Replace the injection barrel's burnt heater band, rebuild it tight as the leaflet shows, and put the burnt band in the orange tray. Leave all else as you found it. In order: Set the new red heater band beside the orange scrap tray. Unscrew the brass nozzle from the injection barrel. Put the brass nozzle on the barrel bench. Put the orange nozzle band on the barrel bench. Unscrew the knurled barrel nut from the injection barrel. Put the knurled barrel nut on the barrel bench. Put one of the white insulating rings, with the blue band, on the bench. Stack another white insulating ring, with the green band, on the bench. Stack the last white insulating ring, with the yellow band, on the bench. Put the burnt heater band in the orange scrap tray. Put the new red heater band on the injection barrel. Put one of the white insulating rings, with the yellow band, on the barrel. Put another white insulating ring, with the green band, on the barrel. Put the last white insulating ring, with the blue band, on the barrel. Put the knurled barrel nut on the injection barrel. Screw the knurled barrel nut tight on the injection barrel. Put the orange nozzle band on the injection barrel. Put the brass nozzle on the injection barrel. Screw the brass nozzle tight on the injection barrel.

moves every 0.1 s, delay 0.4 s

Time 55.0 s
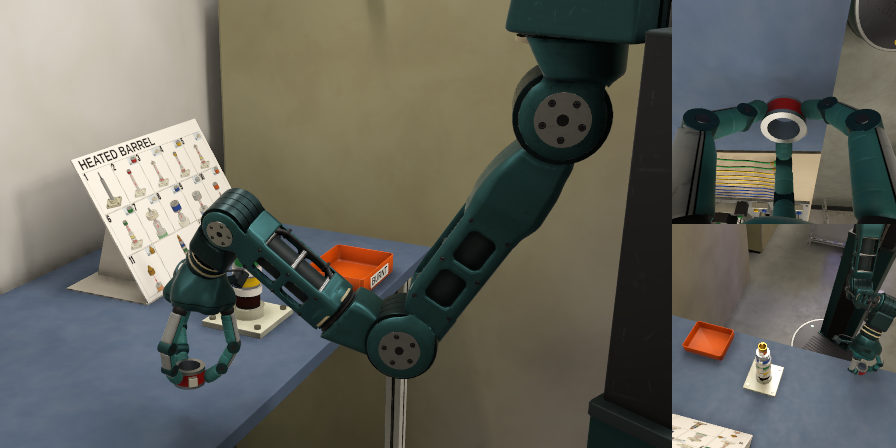C519 R448639514484598486550495414038t500473652i524514652m476514652e521617496

R501478500e500478500
R500477500e500478500
R500478500e500478500
R500479500e500478500
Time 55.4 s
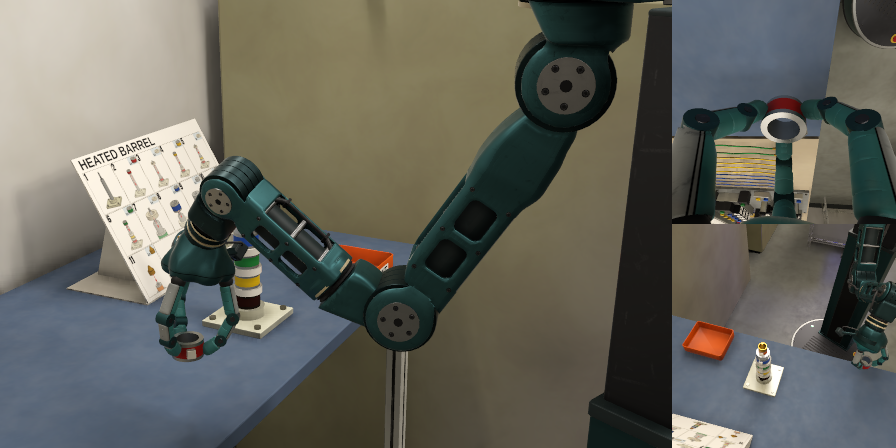C519 R448629514484598486550496414038t500473652i524514652m476514652e520608496

R500478500e500478500
R500478500e500478500
R500478500e500478500
R501478500e500478500
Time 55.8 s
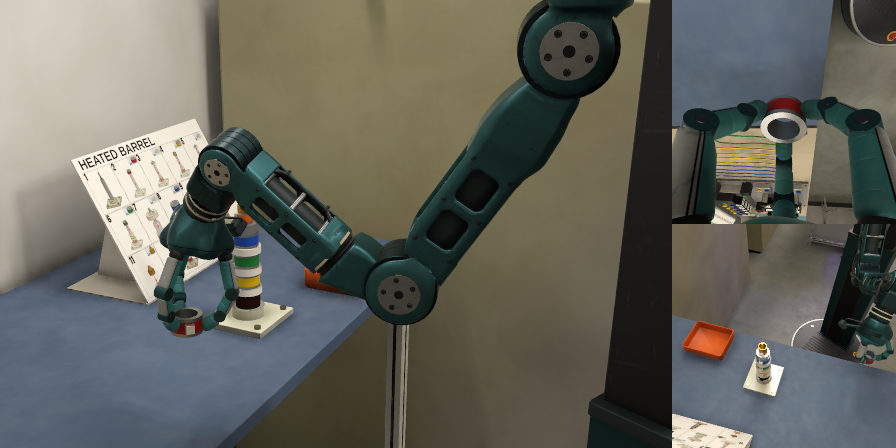C519 R448619514484598486550496414038t500473652i524514652m476514652e520598496

R501478500e500478500
R500480500e501479500
R500484500e502480499
R500490500e502486499
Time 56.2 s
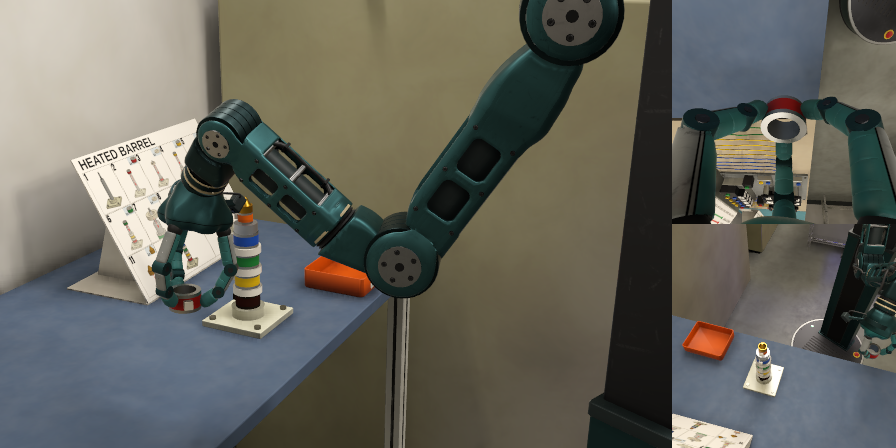C519 R448611514484598486550496414038t500473652i524514652m476514652e520589496

hold
hold
hold
hold
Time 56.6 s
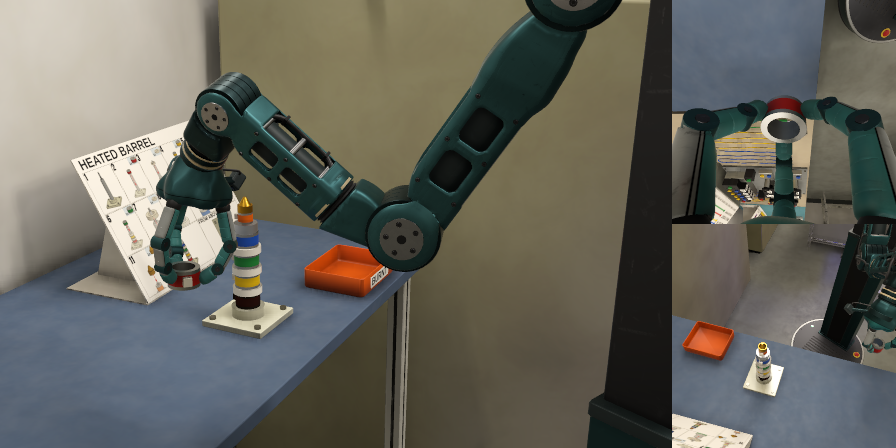C519 R448603514484598486550495414038t500473652i524514652m476514652e521581496

hold
B500500496
B500500487
B500500475
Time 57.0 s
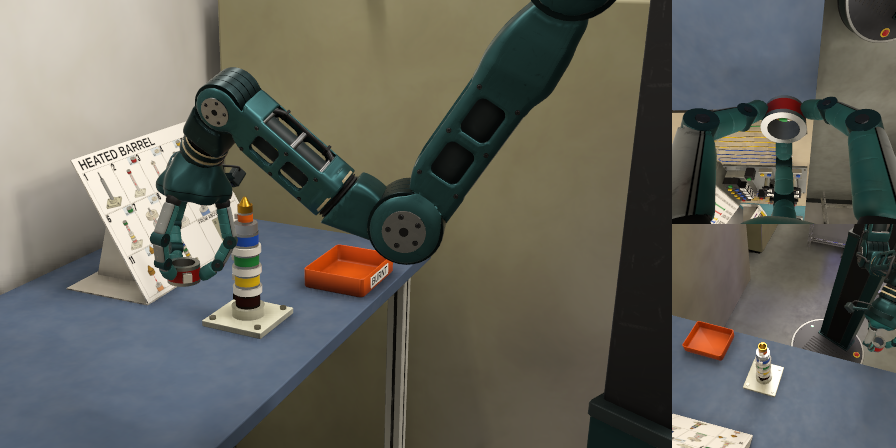C519 R448602514484598486550495414038t500473652i524514652m476514652e521579496

R501499502 B500500464
B500500454
B500500445
B500500436
B500500429
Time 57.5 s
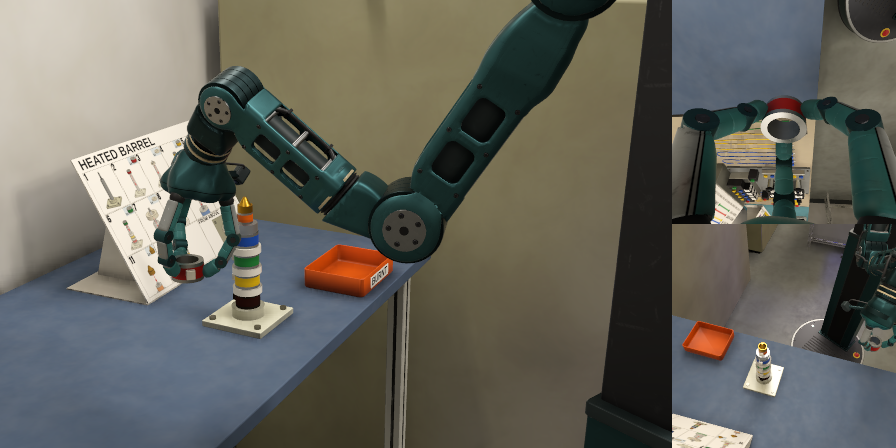C519 R450602518484598486548496412038t500473652i524514652m476514652e522579497

Ri486491494 B500500423
R501499501 B500500419
B500500417
B500500416
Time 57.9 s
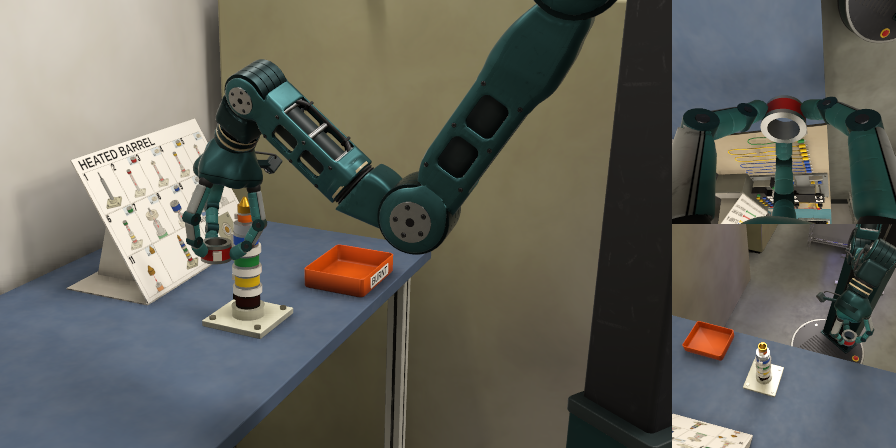C519 R458602537482598489534496406038t500473652i524514652m476514652e526579505

B500500416
B500500417
B500500421
B500500426
